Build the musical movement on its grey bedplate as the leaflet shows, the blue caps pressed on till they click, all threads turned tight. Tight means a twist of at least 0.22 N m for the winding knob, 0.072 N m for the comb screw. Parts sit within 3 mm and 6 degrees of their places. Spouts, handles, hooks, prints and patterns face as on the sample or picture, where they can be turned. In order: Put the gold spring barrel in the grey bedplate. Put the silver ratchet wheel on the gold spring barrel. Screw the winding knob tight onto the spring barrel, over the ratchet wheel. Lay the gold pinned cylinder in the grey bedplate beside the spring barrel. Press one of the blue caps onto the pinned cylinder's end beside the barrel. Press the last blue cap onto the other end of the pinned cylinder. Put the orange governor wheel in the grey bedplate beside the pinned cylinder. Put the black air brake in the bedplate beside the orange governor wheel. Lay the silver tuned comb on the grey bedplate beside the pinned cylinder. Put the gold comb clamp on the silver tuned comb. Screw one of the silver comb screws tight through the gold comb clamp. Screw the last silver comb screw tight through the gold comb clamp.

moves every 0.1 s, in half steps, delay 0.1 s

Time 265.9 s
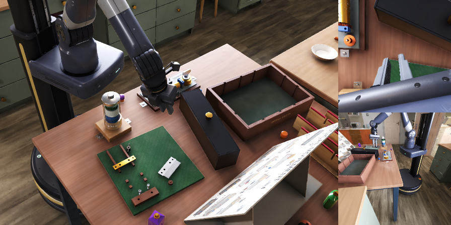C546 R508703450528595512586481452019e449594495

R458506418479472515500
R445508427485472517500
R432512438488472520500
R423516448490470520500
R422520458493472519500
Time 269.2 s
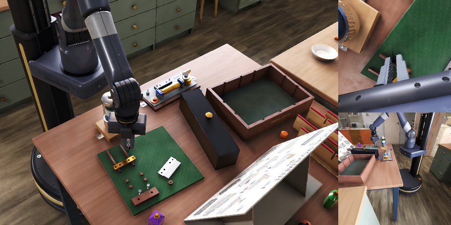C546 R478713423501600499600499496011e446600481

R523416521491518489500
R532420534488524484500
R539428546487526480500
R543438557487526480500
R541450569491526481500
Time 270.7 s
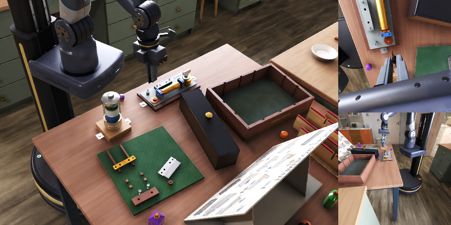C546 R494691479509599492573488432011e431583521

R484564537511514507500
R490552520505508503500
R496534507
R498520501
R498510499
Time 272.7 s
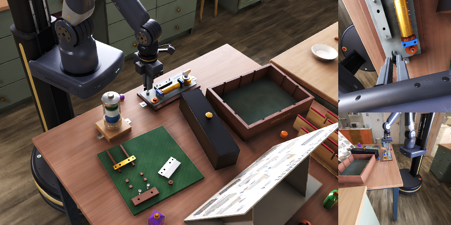C546 R491709489501600500565499424011e442586516

R498510499
R498512499
R498512499
R500508500
hold
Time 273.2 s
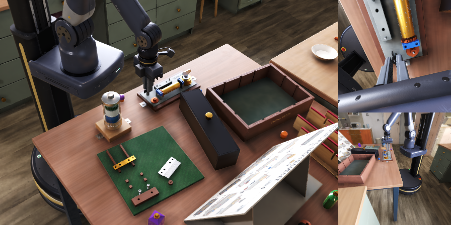C546 R491712489501600500565499424011e444587514

hold
hold
R498500499500500500506
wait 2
R500500500
R501488498
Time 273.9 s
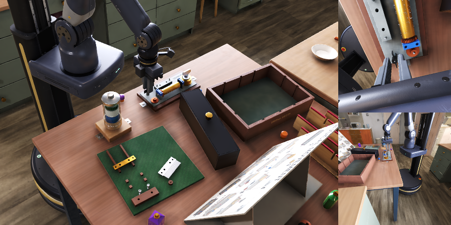C546 R491712489501600500565499424017e445587514

R500468494
R504462478498492499540
R508468455492480500540
R512478441487472501540
R511486443485470500540
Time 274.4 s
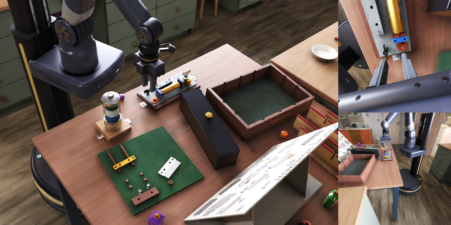C546 R492705482501600496572496431035e441586515

R510492447484468498540
R512492449480468497540
R511494451480468499533
R512494449480468499500
R512496447480470499500
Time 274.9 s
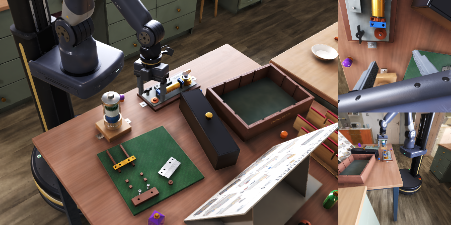C546 R495702467506598480589486457080e442586514

R512496449480470499500
R512496449479468501500
R512496449479468501500
R512496447479470501500
R512498447481470503500
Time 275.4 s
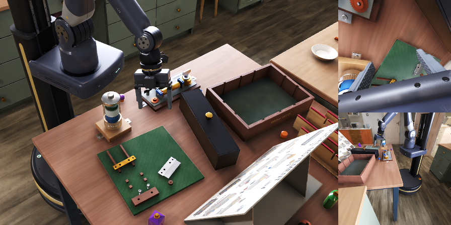C546 R499701453514593465597481488090e443587511

R512500447482468504500
R512500449484468504500
R512498447484466506500
R512500449486466507500
R512502447488466507500
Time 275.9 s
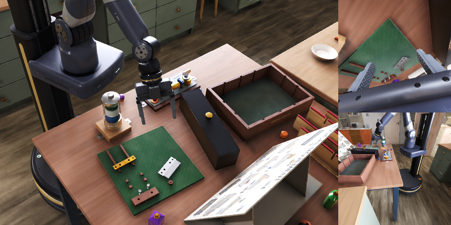C546 R502701440521587456597485518090e446589505

R512504447492466508500
R514506450494466509500
R513506452494464509500
R513508454496464507500
R513510454498464506500
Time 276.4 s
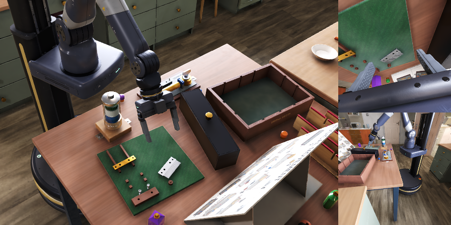C546 R506703425530586458585497553090e449593496

R513512454498462506500
R513514454498462506500
R512520456499464504500
R512526456500468500500
R510530463501476498500
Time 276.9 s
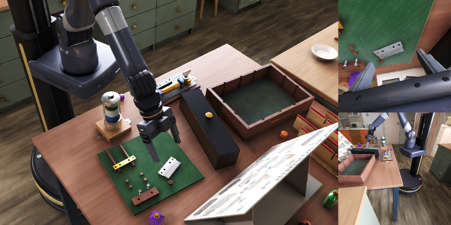C546 R509708412538587469563501578090e451600484

R506530479500486500500
R502524492
R501512496498498499500
R499504498
hold
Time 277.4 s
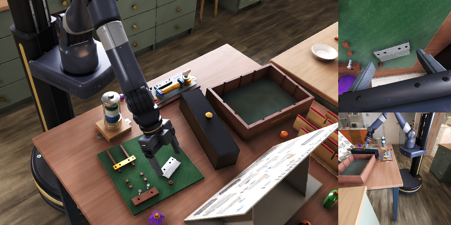C546 R511714407541587472555501583090e453606476

hold
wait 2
R499506502
R499512502
R500516500
R500514500
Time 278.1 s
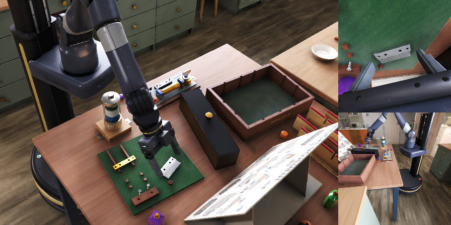C546 R511716407541587472556501583090e454607476

R498510501
R498508501
hold
hold
R499498502500500500460
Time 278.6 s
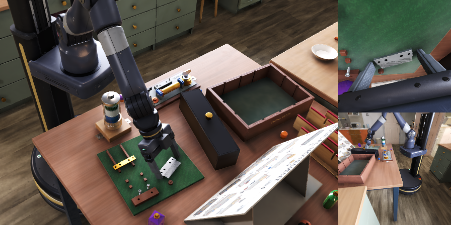C546 R511719407541587472556501583090e454609474

R499498502500500500460
R500498500500500500460
R498498499500500500460
R498498501500500500490
R498498501501500498490
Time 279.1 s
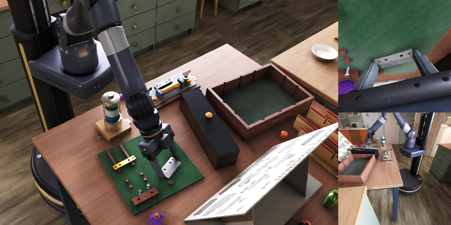C546 R511719407541587472556501583075e454609474

R499498502501500498490
R499500502500500500500
hold
hold
hold
